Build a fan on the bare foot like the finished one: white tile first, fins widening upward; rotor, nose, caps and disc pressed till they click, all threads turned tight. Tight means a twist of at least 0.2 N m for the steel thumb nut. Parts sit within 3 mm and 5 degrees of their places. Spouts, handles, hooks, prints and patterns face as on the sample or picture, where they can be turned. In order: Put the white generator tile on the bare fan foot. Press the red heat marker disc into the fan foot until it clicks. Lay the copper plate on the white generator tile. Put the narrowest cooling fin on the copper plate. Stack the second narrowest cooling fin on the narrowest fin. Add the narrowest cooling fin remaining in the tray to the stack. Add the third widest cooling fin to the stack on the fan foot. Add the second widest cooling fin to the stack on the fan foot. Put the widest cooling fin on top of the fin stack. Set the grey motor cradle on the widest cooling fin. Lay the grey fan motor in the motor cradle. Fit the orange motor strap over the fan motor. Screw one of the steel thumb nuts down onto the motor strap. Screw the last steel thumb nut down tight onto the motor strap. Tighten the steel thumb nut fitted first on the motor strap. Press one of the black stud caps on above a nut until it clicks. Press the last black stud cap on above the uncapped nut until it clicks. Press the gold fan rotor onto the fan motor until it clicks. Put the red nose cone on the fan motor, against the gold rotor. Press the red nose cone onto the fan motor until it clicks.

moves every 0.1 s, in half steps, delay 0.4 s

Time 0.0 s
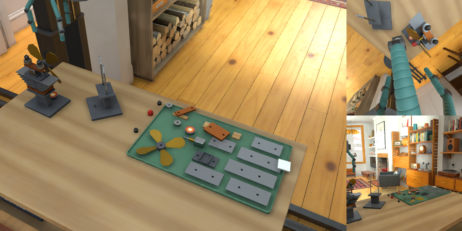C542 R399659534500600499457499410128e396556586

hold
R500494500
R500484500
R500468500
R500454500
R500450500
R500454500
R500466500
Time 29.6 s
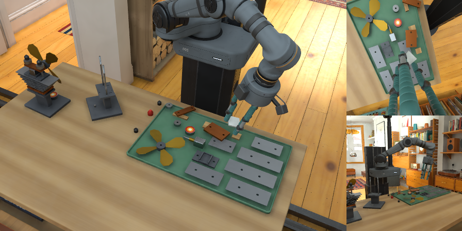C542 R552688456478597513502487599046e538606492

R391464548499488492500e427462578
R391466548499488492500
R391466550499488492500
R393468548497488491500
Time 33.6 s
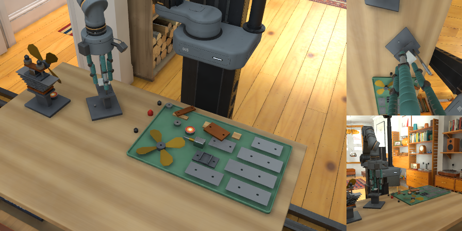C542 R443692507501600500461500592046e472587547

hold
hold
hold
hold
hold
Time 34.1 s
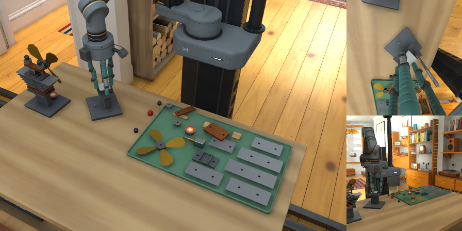C542 R443696507501600500461500592046e471589546

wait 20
R500504500500502500500
R500510500500506500500
R500512500500508500500
R500510500500506502500
R500508500
R500506500
R500506500
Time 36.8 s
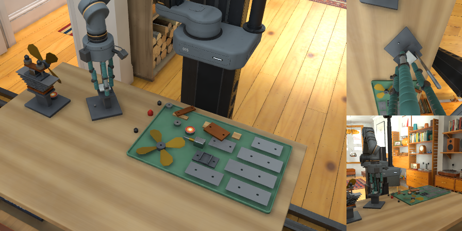C542 R443698507501600500463500593046e471589545

R500506500
R500500500
hold
hold
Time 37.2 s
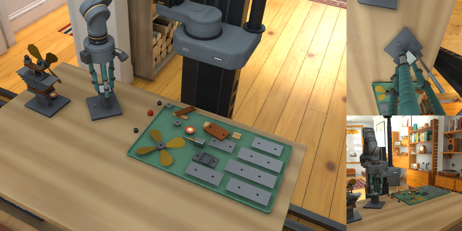C542 R443699507500600500465500594046e471590545

hold
hold
hold
R500500500500500500510
R500500500500500500509
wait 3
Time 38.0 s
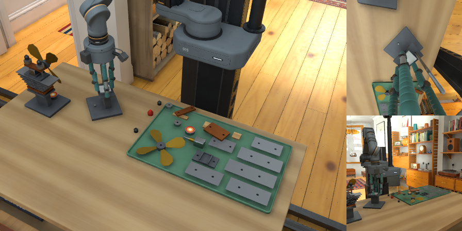C542 R443699507500600500465500594046e471590545

hold
R500500500500500500489
hold
hold
hold
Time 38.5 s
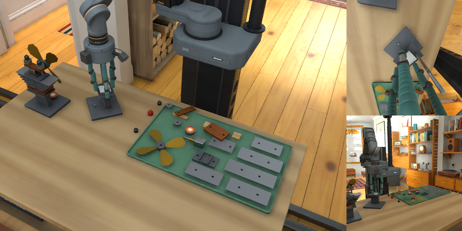C542 R443699507500600500465500594055e471590545

hold
hold
R500500500500500500508
hold
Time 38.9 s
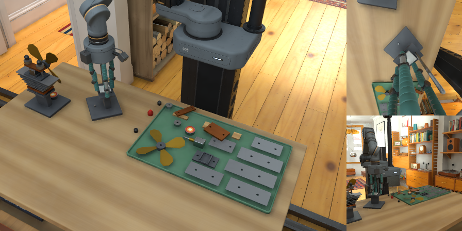C542 R443699507500600500465500594047e471590545

hold
hold
hold
hold
hold
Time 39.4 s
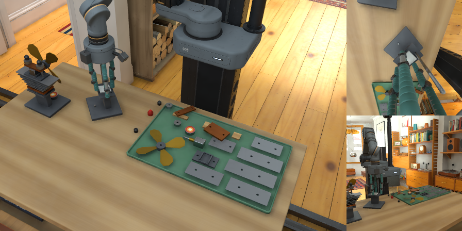C542 R443699507500600500465500594055e471590545

R500502500
R500504500
R500506500
hold
R500500500
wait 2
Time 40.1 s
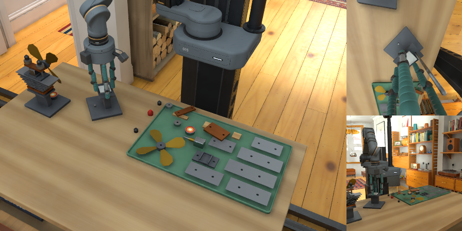C542 R443700507500600500465500594055e471590545

hold
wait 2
R500498500
R500496500500500500488
R500496500
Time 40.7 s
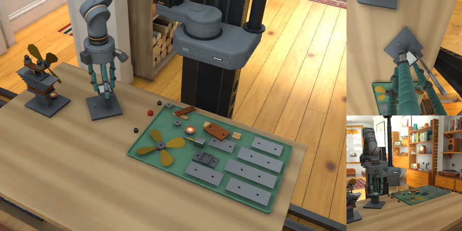C542 R443700507500600500465500594055e471590545

hold
hold
hold
hold
hold
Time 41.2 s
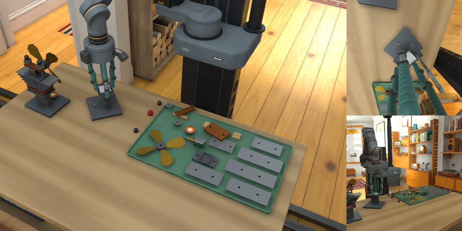C542 R443699507500600500465500594055e471590545

hold
hold
hold
R502500500500500500512
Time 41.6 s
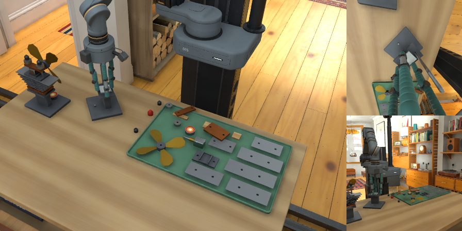C542 R443699507500600500465500594043e471590545

hold
hold
hold
hold
hold
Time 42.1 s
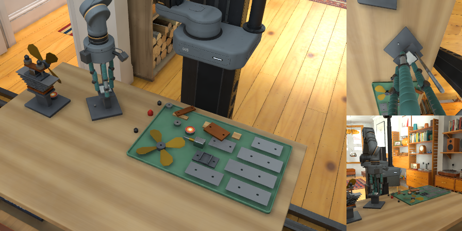C542 R443699507500600500465500594047e471590545

R500486500
R500468500
R500440500
R500416498
R500396500
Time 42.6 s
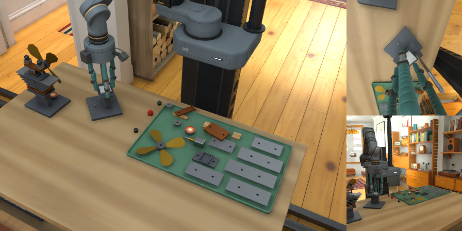C542 R443699507500600500465500594055e471590545

R504390499500498498500
R524404492502494498500
R547428481502490500500
R578460468502484500500
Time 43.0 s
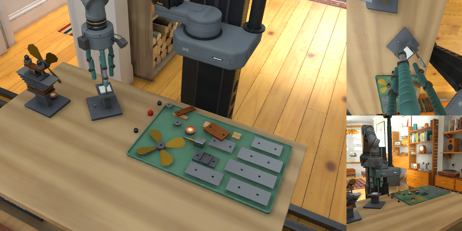C542 R443683507500600500465500594055e474584549

R601490461502480500497
R612514459502476500500
R610530458502472500500
R607542460502470500500e532514464
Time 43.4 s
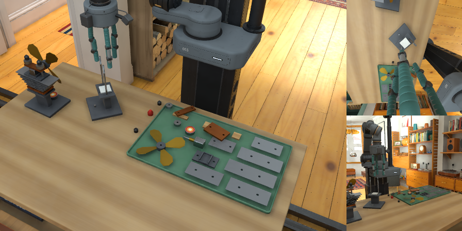C542 R450664504499600499460500592055e480578553

R605550462502470498500e530516460
R605554464500470498500
R599560461500470500500
R595566460500470500500
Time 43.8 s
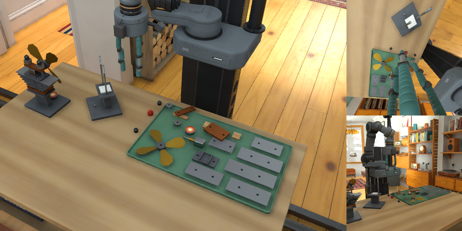C542 R475668494498600501442498582052e488576549

R597568464500472498500
R592572466500474498500
R584576467498476498500
R573578471498480498500
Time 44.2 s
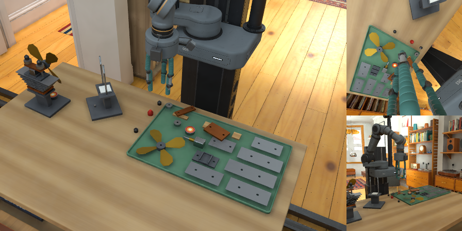C542 R497681485497600502425497566052e496580538

R558574477498484500500e539546456
R539564484498488500500e529542468
R522554489498492498500e518538478
R509540495e508526485
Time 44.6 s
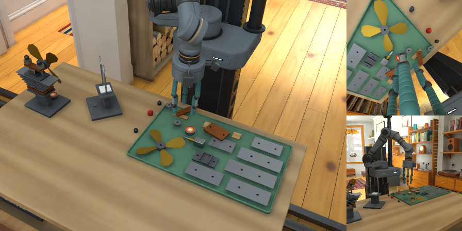C542 R517697478497600502414496551052e505587524

R500524498
R498512500
hold
hold
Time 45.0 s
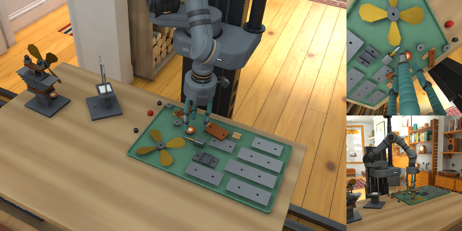C542 R525711475497600502410496544052e513597515

hold
hold
R500502500
R502506500
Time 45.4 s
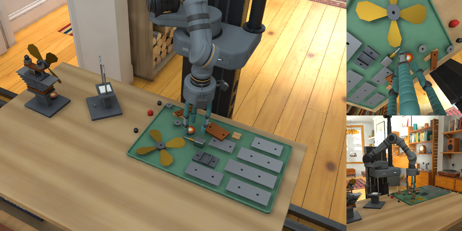C542 R524713475497600501410497544052e513599514

R502510500
R502512500
R502512502
R500510502
R500510500
R500512498
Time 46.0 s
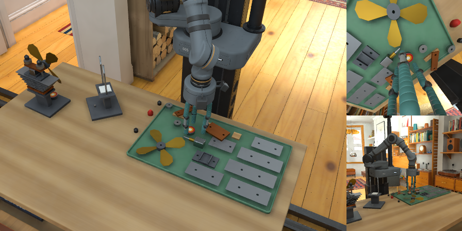C542 R525714475497600501410497544052e513599514

R500510498
hold
hold
R500500502500500502481
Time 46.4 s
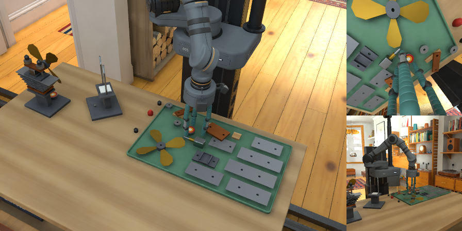C542 R525717475497600501410497544052e514601513

R500500502500502502500
R500500500500500500500
hold
hold
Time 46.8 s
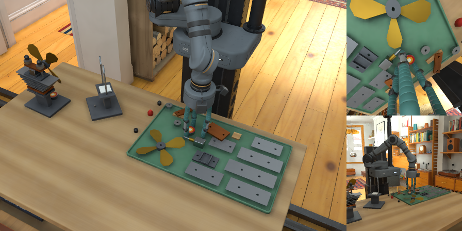C542 R525718475497600501410497544052e514601512

R500498500500502500500
R500496500500500500500
R500490500
R500484500
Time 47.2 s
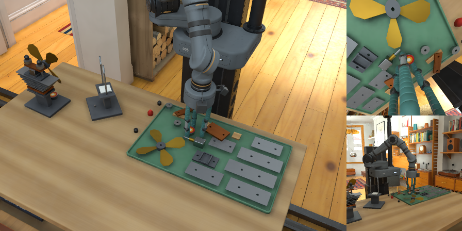C542 R525718475497600501410497544043e514601512

R500478500
R500478500
R500482500
R500488500
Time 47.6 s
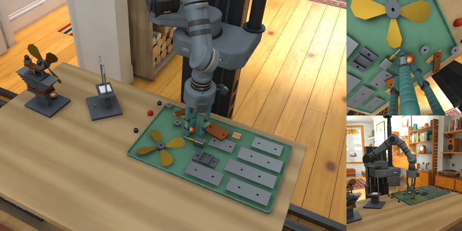C542 R525717475497600501410497544042e514601513

hold
hold
hold
hold
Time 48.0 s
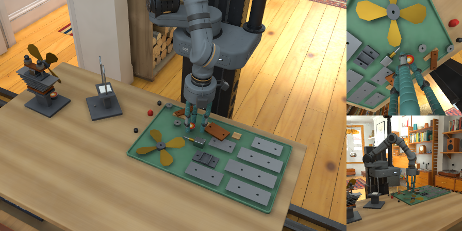C542 R525713475497600501410497544042e513598514

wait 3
R496490501
R487478504500504500500
R468458509500512500500
R447440514500522500500
R428424519500532500500
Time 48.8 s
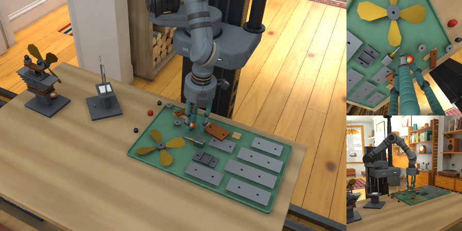C542 R525712475497600501410497544042e513598514

R417414524500540500500
R413412527500548500500
R409414526502556500500
R407416526502560500500
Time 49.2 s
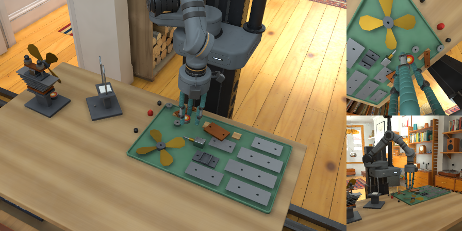C542 R518703477497600501414497552042e508592520

R403418525502562500500
R401422527502566500500
R399428527500568500500
R394434528500570502500
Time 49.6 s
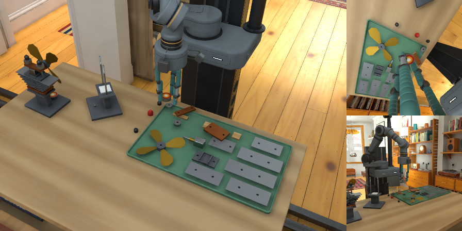C542 R499684483499600501438499579042e497582533

R390440529502572502500e465506519
R386452529502570500500
R382466532502570500500
R380496532502570500500
